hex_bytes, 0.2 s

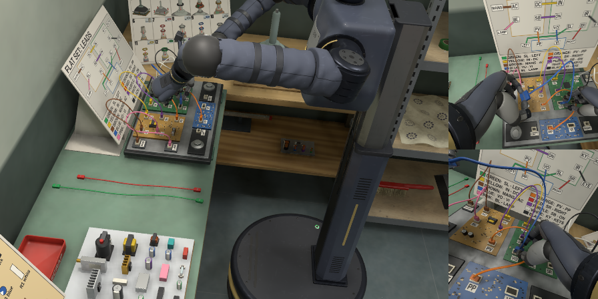R -78 1052 1492, -6 94 -33, -99 -1 13, 0, tips 14 36 124, 16 53 125, 7 45 63, -10 42 56, -22 42 51. L -105 943 1340, 18 84 50, 95 -29 14, 9, tips 18 -30 107, 18 -63 108, 7 -45 63, -10 -43 56, -22 -42 51. Base. Camera 1899, 5 65 76, 100 -7 0

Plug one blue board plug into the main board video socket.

7F17FC834800800800FED800800800800800800800800800800800800800800800800800800800800800FFF800800800800800800800800800800800800800800800800800800
